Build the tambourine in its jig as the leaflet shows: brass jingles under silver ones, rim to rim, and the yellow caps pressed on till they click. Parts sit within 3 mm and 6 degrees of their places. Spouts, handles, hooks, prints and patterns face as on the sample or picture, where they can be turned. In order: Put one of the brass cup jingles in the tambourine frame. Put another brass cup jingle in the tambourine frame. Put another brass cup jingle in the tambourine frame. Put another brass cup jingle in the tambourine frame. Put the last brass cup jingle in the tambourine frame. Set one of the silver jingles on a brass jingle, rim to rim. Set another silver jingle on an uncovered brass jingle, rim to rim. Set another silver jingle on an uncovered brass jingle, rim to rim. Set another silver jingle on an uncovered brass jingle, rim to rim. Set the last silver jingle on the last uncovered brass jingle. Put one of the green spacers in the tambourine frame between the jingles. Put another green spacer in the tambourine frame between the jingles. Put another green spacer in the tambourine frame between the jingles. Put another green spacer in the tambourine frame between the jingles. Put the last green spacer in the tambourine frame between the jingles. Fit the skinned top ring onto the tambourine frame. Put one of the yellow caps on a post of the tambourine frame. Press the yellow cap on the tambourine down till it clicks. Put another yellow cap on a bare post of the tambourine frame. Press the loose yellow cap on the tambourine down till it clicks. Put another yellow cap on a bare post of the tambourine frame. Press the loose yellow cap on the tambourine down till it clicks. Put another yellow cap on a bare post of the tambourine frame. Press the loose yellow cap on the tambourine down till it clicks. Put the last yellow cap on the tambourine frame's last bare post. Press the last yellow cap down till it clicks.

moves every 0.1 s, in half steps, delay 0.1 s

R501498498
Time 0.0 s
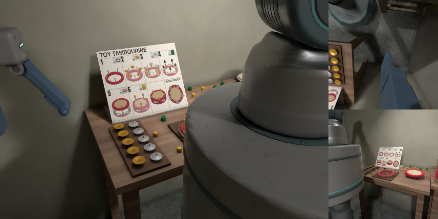C529 R433555332501600500404501473090e493417331

R501500498
R504508498e498510499
R504516498e500522500
R503526500e500532500
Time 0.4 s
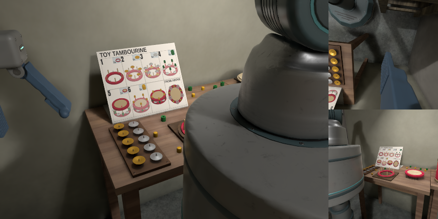C529 R433557332501600500404501473090e493419331

R501534498e498538499
R501542498e496544499
R502550497e491548498
R503548500e493546499
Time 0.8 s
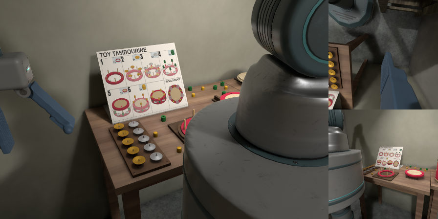C529 R432567332501600500404501473090e492428331

R503540500e497544500
R503536500e500542500
R502538497e498542499
R501540498e496544499
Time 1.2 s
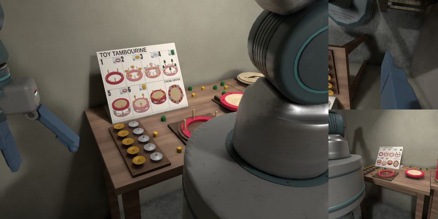C529 R433577332501600500404501473090e492437331

R501538498e498542499
R503538500e498542499
R503536500e500542500
R503538500e498544499
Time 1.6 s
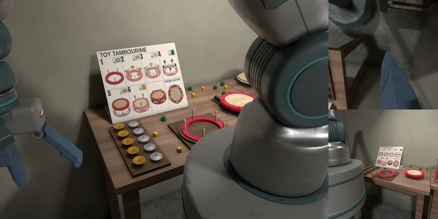C529 R433586332501600500404501473090e492446331

R501540498e497544500
R501542498e496544499
R501538498e498542499
R504536498e500540500
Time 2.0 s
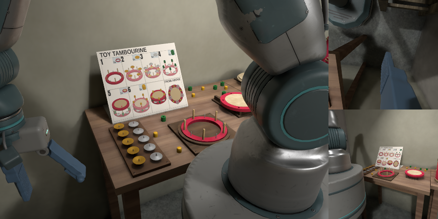C529 R432595332501600500404501473090e492456331

R504536498e500540500
R501538498e497542500
R501540498e497542500
R503538500e498542499
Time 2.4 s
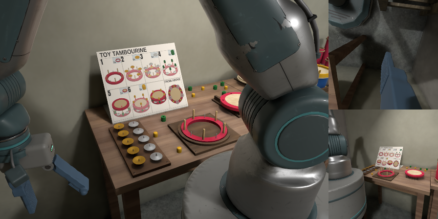C529 R433604332501600500404501473090e492465331

R503538500e498542499
R501536498e500542500
R501534498e503540500
R501526498e507536501
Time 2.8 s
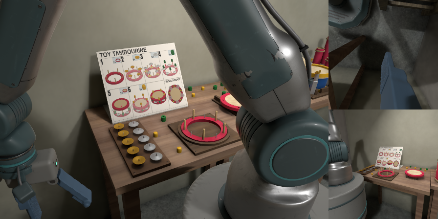C529 R433613332501600500404501473090e492474331

R503516500e504524501
R503506500e500512500
hold
hold
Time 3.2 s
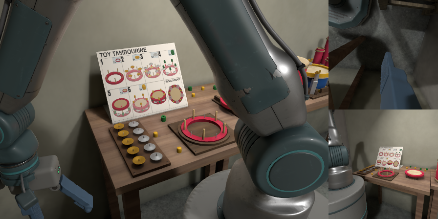C529 R433615332501600500404501473090e493477331

R508494506500498500500
R513490516500494500460
R518490522500482500460
R520492523500468500460
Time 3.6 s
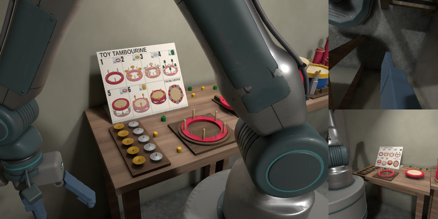C529 R435614335501600500406501467078e495475333

R520492523502462501463
R520494523502464501500
R520496526500464500500
R520496526499462502500
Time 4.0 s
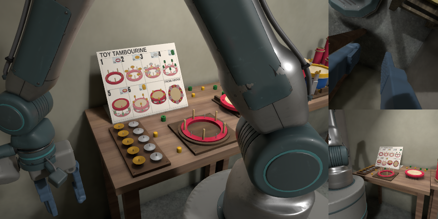C529 R439613341500600500419500442041e498474335

R519496525499462502500
R520498523500464500500
R520498523500464500500
R521498525500464500500
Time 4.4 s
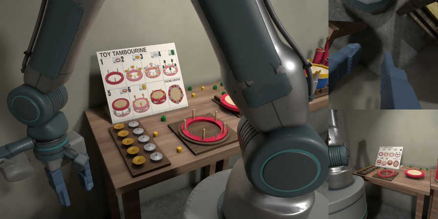C529 R443612346500600498438499421041e501473338

R521498525500464500500
R520498523500462500500
R519498525500462500500
R520498526500464500500
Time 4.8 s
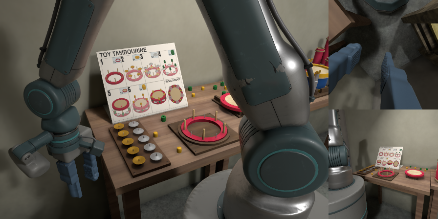C529 R447612352500600498463498407041e503472341

R521498525500464500500
R520498523500464500500
R519498525500464500500
R519498525500462500500
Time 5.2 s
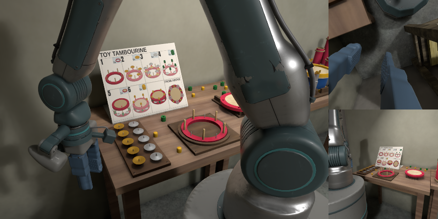C529 R451613358501600497490497401041e505471343

R521498525500462500500
R521498525500464500500
R521496525500464500500
R520498523500462500500
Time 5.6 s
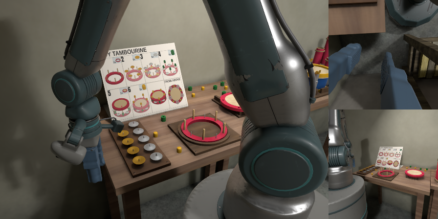C529 R455612363501600496518496402041e507471346

R520498523500462500500
R520498526500464500500
R520498526500464500500
R521498525501464498500
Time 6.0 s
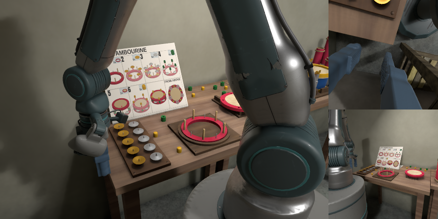C529 R459612369502600496545496411041e508470348

R520498523501464498500
R520498523500462500500
R521498525500462500500
R521496525500464500500
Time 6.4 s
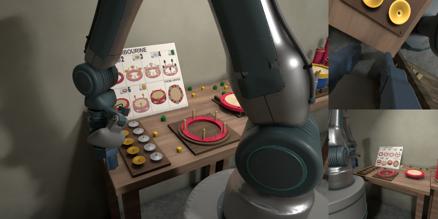C529 R463613375503600497568496427041e510470350

R521496525500464500500
R520498526501464498500
R519498525501464498500
R520498523501462498500
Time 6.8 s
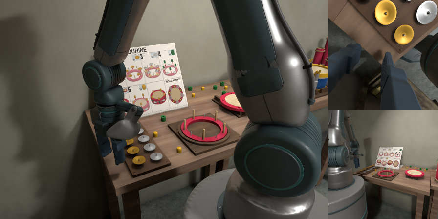C529 R466612380504600497584495446041e511470352

R521498525500462500500
R521498525500464500500
R521498525501464498500
R520498526501464498500
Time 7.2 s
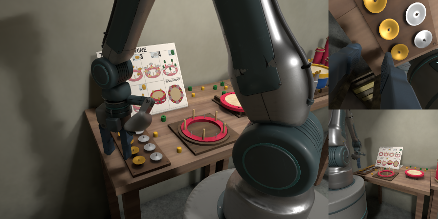C529 R470612385505600498596495471041e513470354

R519500525500464500500
R520500526500464500500
R523500526501470498500
R523500529501478498500
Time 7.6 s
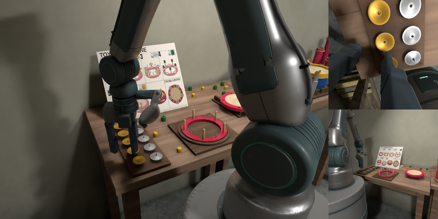C529 R475613392505600499600495501041e514470357

R520500523500488500500
R516500518
R508500509
R503498502
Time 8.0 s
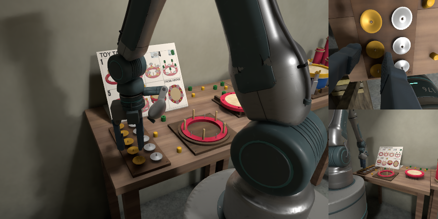C529 R478613396505600499600495506041e515471360

hold
hold
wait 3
R502496497
hold
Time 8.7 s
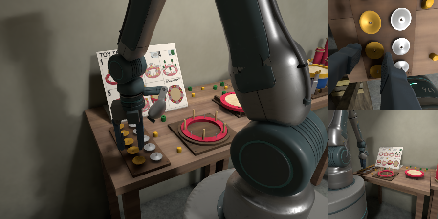C529 R478613396506600499600494506041e515471359

hold
R503498500
hold
R503504500
R502516501
R502524501
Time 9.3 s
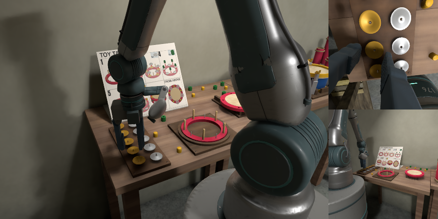C529 R478614396506600499600494506041e514471361

R502524501
R501518498
R500508497
hold
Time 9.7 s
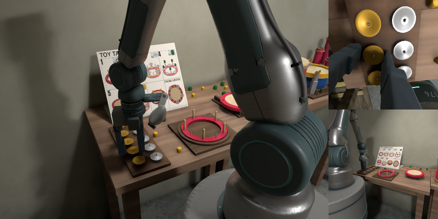C529 R478619396506600499600494506041e511473363

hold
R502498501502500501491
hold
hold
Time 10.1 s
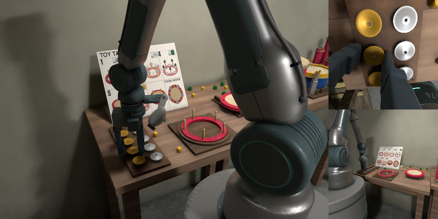C529 R478619396505600500600495506041e511473363

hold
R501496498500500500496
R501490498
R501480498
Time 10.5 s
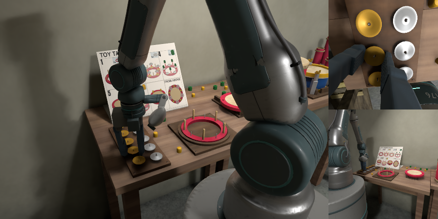C529 R478619396505600500600495506034e512473363

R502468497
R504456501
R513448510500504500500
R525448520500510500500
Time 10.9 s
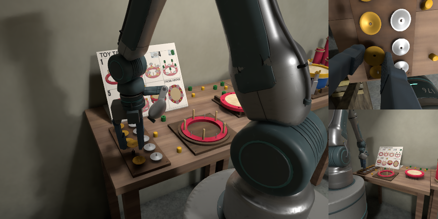C529 R479610397505600500600495505035e518469358

R546466539500516500500
R565484557501520498500
R573494566501522498500
R575498567501522498500
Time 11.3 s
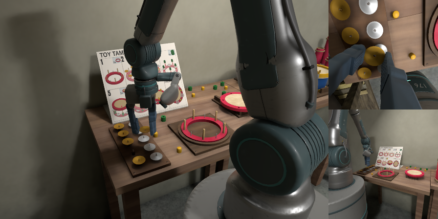C529 R491606408505600499599495491034e525468360

R575498567501522498500
R575498567501522498500
R575498567501522498500
R575500567501522498500
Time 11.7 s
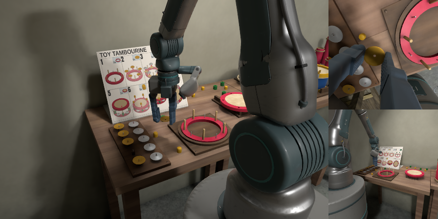C529 R505606421504600498597495476034e529469365

R570504563501520498500
R565510557501518498500
R547526540502514497500
R525538523502510497500
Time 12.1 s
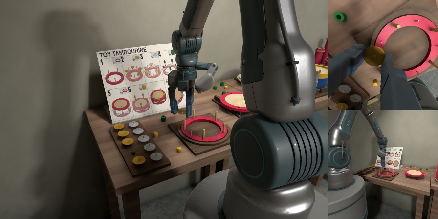C529 R520609435504600497592495461034e534473376

R509534507
R502522501
hold
hold
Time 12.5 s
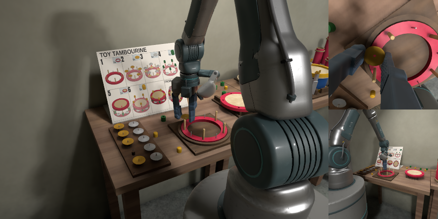C529 R521614436505600498591494459034e533475380

R501498498
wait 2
R500502500
R500508500
R500516497
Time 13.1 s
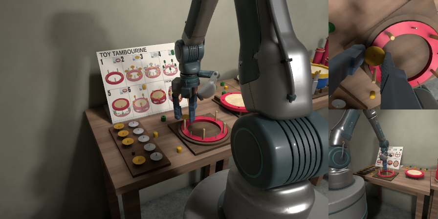C529 R521615436505600498591494460034e533475381

R500520497
R500518500
R500512500
R501504498
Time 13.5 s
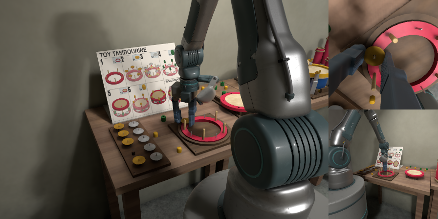C529 R521619437505600497591494460034e532477384

hold
R500498497
hold
hold
hold
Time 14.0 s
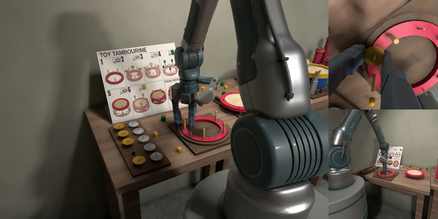C529 R521620436505600498591494460034e532477384

R501498498500500500510
R501498498500500500507
hold
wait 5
R501496498
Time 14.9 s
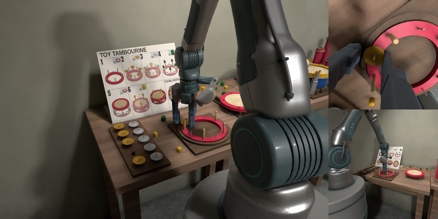C529 R521620436505600497591494460041e532477384

R501492498
R502482497
R502468497
R494454495500498500500
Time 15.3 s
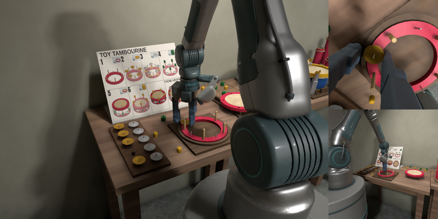C529 R521616436505600498591494460041e533476381

R479442494500492500500
R453450486500484500500
R421472473500478500500
R401490467500476500500
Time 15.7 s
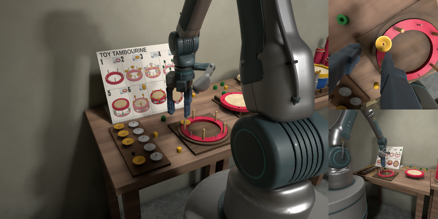C529 R511607433505600498595494470041e531472374

R395496468499476502500
R395498468499476502500
R395498468499474502500
R396498466499474502500
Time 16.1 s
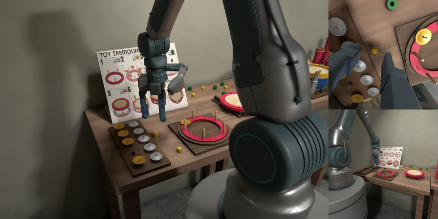C529 R488607426506600499599494488041e521473371

R398500468500476503500
R410508472500478503500
R433522478499484502500
R460530486499490502500
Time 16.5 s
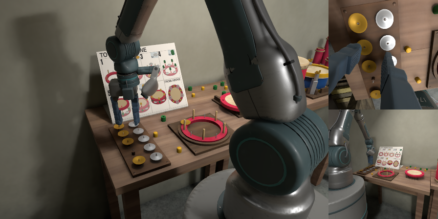C529 R469609420507600500600493504041e511477370

R482526494
R497516498
hold
hold
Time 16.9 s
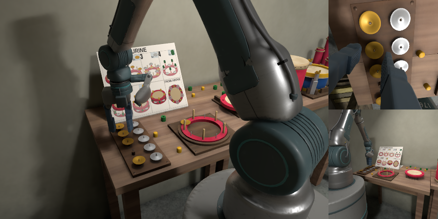C529 R467613420506600500600494506041e508479372

hold
R503510500
R503524500
R500528500
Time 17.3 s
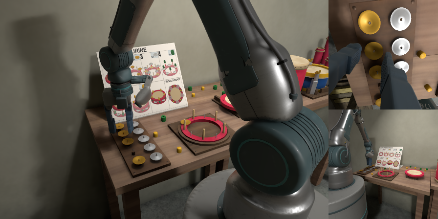C529 R467616420506600500600494506041e507480373

R501522498
R501512498
R500502500
hold
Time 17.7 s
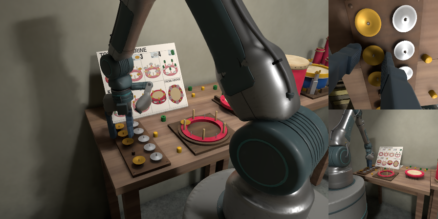C529 R466620420506600500600494506041e505482375

R501498498
R501498498500500500491
hold
hold
hold
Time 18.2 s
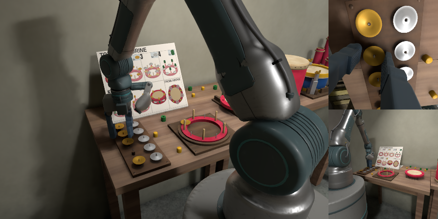C529 R466620420506600500600494506034e505482375

R501498498502500501496
hold
R504496498
R503490500
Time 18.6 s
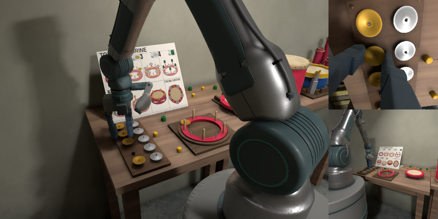C529 R466620420505600500600495506034e505481375

R503480500
R501466498
R503456500
R512452502499508502500
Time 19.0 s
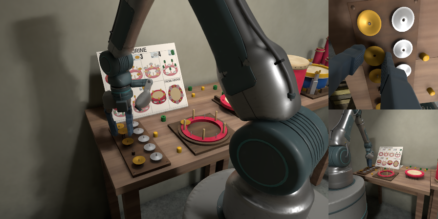C529 R466615420505600501600495506034e508479372

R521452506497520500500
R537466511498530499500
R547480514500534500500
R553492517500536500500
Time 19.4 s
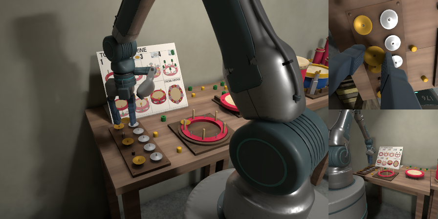C529 R472607422505600499599495489034e514475370

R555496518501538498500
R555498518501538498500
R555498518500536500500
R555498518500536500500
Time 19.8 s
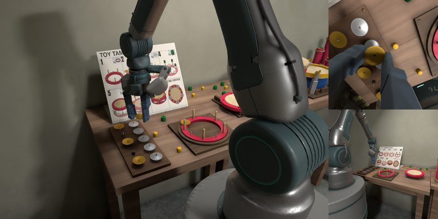C529 R483606426505600498592495462034e520474372

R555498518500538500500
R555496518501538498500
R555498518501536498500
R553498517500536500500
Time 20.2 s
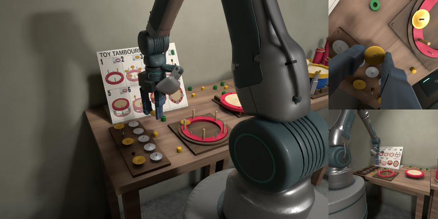C529 R495606430504600496578495437034e525473373

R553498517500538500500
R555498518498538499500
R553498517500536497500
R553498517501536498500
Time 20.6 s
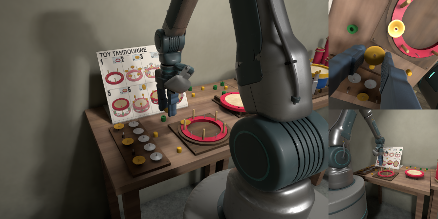C529 R507606434502600495557494418034e530473376

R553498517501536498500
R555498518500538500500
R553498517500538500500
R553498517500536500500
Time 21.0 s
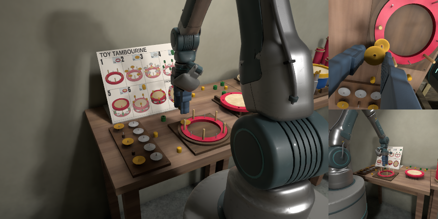C529 R518606438501600494531494405034e535473378

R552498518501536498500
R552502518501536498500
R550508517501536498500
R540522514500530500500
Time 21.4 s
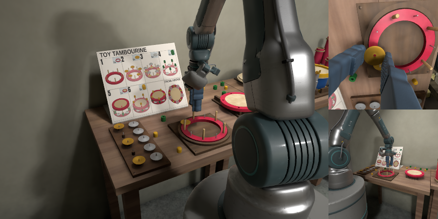C529 R530607442500600494504494400034e540474380

R528534510500522500500
R515534504501512498500
R504522498
R501510496
